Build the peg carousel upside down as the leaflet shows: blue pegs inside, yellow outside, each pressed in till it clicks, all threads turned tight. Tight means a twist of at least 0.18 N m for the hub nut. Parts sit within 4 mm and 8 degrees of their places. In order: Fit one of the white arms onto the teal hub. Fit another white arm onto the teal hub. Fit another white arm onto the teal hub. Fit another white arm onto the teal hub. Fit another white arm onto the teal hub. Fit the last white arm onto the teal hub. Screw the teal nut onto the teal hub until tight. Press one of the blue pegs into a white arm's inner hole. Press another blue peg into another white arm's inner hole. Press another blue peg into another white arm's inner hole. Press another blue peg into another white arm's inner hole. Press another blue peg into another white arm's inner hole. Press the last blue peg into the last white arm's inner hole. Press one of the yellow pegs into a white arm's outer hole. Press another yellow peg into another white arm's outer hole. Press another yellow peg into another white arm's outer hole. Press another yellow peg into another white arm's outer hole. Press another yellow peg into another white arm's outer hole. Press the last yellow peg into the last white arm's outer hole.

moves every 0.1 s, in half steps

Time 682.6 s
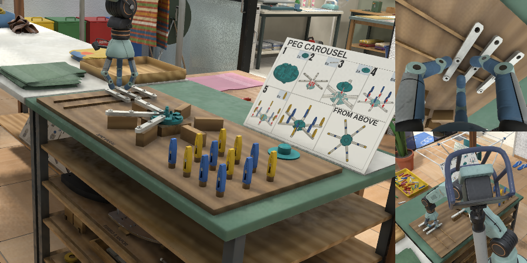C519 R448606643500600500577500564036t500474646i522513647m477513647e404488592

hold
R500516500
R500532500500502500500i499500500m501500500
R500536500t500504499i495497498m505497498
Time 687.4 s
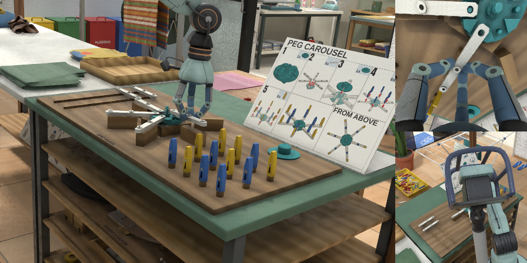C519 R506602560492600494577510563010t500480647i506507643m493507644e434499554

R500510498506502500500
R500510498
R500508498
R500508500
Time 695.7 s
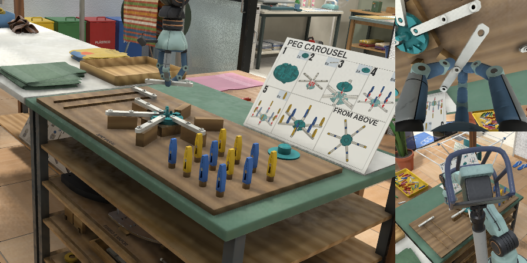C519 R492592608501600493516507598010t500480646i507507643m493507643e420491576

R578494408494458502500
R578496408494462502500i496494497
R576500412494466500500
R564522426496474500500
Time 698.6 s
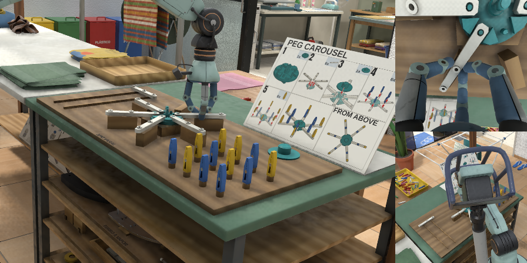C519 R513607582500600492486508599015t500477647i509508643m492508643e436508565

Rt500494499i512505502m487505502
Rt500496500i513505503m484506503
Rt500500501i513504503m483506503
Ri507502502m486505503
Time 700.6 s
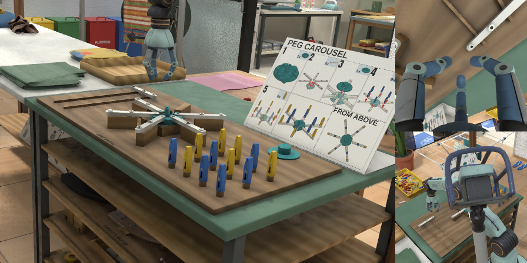C519 R476596644500600498564502577036t500474647i523513647m477513647e417500590

R443524595504536500500
R452540581504528500500
R469548553504518500500
R483544530502510500500
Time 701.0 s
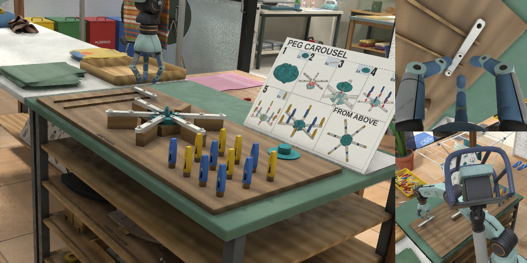C519 R468604659500600499577500564036t500474647i523513647m477513647e413507599

R494526510
R500508502502500500500
hold
hold
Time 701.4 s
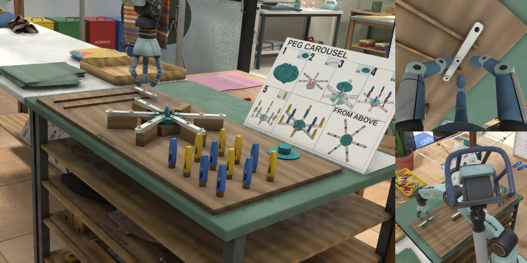C519 R467606660500600500578500563036t500474647i523513647m477513647e414509601

R500516500
R500532500t500501500i499500500m501499500
R500536500t500504499i495497498m506497498
R500532500t500505500i496498500m504498500
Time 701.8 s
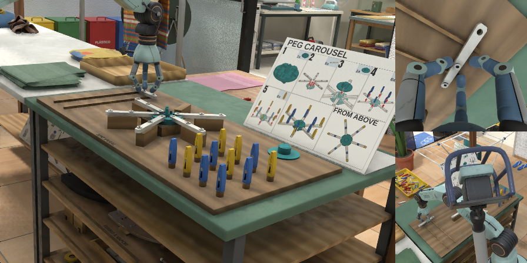C519 R467613660500600500578500563031t500476646i520512646m480512646e414511601

R500518500i497498500m504498500
Rt500504501i498499501m503498501
Rt500505500i497498500m504498500
Rt500505500i496498500m504497500
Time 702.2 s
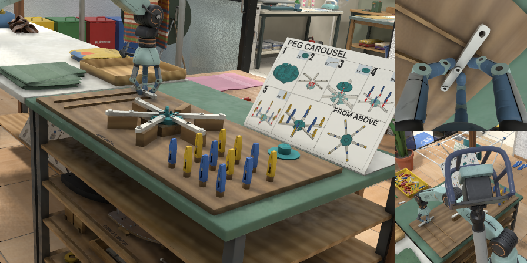C519 R467614660500600500578500563024t500481647i518510647m483510647e415513602

Rt500500499i496498500m501499500
Ri496497500
Ri495496499
Rt500502499i499499499m502498499
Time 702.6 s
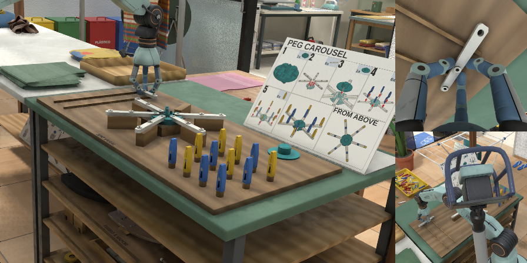C519 R467614660500600500578500563021t500479647i514509647m484510647e415513602

Rt500507498i496497497m507495496
Rt500511496i491494495m512492494
Rt500513495i489492493m513491493
Rt500512495i490492494m510492495
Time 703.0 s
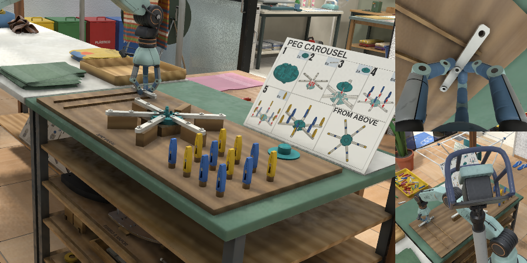C519 R467614660500600500578500563011t500481647i507508643m493508643e415513602

Rt500513494i495492496m504493496
Rt500512495i497493498m502493498
Ri498492498m501493498
hold
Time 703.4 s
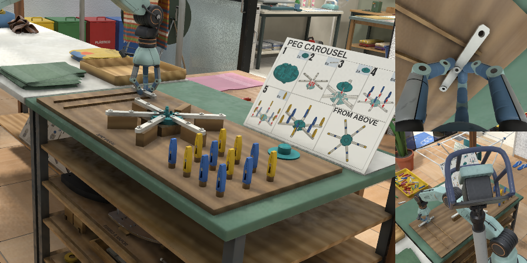C519 R467614660500600500578500563011t500480647i507507644m493507644e415513602

Rt500513494m501492497
R500496500
R500478500i499491498m501491498
R500452498500498500500
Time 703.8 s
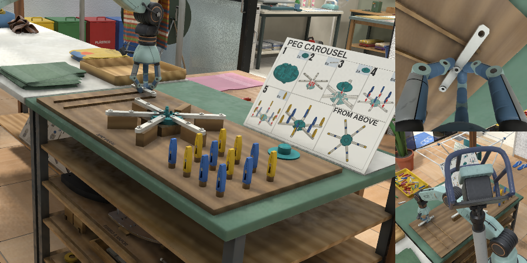C519 R467611660500600500577500563011t500480647i507507644m492507644e414512601

R504424490500482498500
R511412476498462498500
R523428453498442498500i500491498m500492498
R534458431496428498500
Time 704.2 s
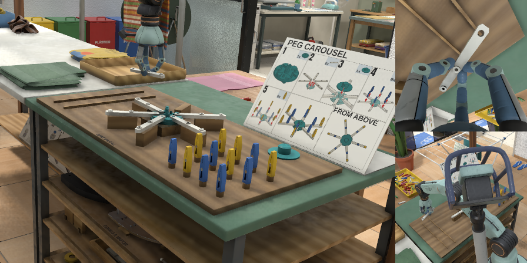C519 R471595653502600500553499585011t500480647i508507644m493506644e413501596

R538482423494422498500m499491498
R538490425494420496500
R536494429494422496500
R536494429494420496500t500515493i501491498m498492498
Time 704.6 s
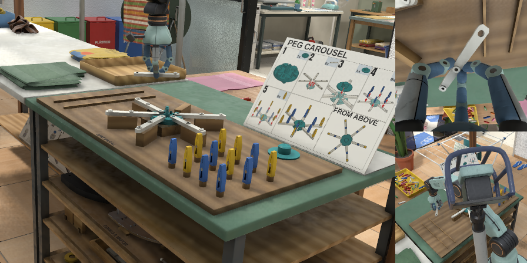C519 R479593636505600498495502600011t500480647i507506644m492506644e414494588

R534496429494420498500
R534494431492422498500
R536496429492422498500
R538494425492420498500
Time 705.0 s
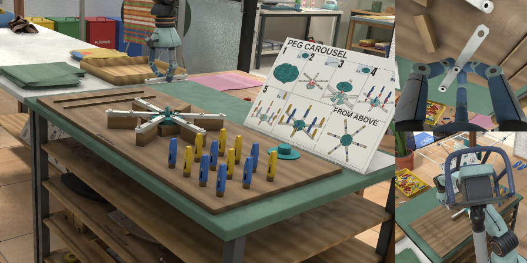C519 R487592621507600498440506580011t500480647i507506644m492506644e416490580

R540494417490420498500
R540498415490424498500
R538520421492438498500
R534542433494458498500
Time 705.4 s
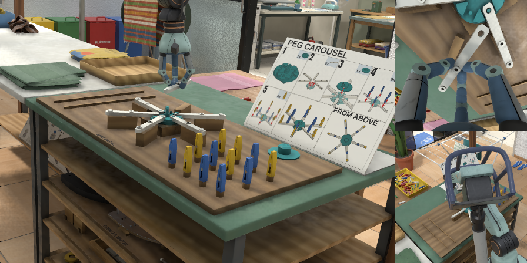C519 R495594603509600497409510541011t500480647i507506644m492506644e420489573

R521552459496478500500
R506546486
R500526498
R500508500
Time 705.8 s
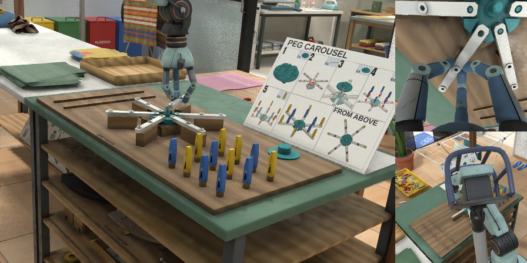C519 R497602599509599496407510535011t500480647i507506644m492506644e423492572

hold
R500500500
R500502500
R500506500500500502500
R500510498498500504500
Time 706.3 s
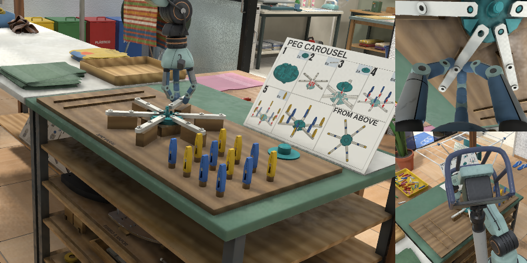C519 R497603599508600496407509535011t500480647i507506644m492506644e424493572

R500510498
R500508500
R500508500
R500508500
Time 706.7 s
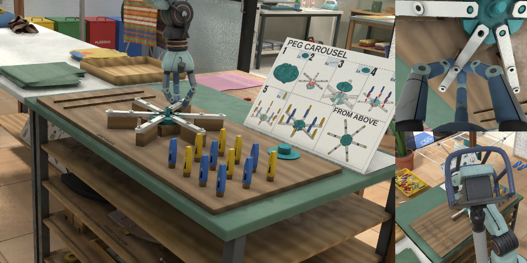C519 R497605599508600495407509535011t500480647i507506644m492506644e425494572

R500508500
R500508500
R500508500
R500508500
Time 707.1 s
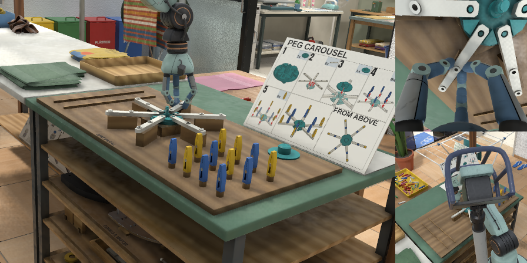C519 R497607599508600495407509535011t500480647i507506644m492506644e425495573

hold
hold
Rt500511495i501494499m500496500
Rt500504499i500498500m500498500
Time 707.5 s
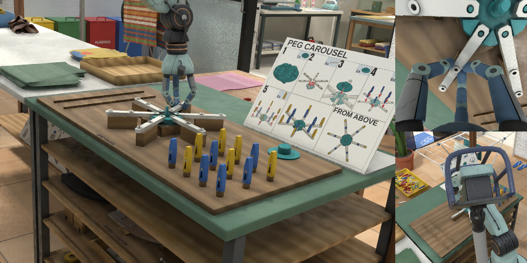C519 R497607599508600495407509535011t500479647i507506644m492506644e425496573

Rt500499500i501500500m499500500
Rt500497500i503501500m497501500
Rt500496499i505503500m495503500
Rt500494499i513506502m488506502
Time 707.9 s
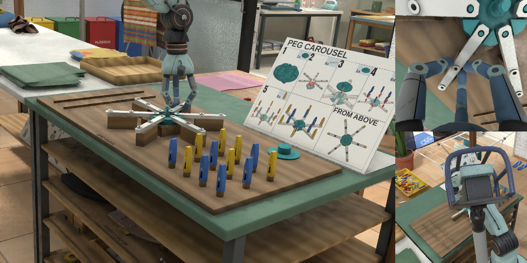C519 R497607599508600495407509535018t500475647i510508644m489508644e425496573

Rt500496499i516507502m486506502
Rt500500499i514506503m487506503
Rt500502500i507503502m489505503
Ri500500501m491505503
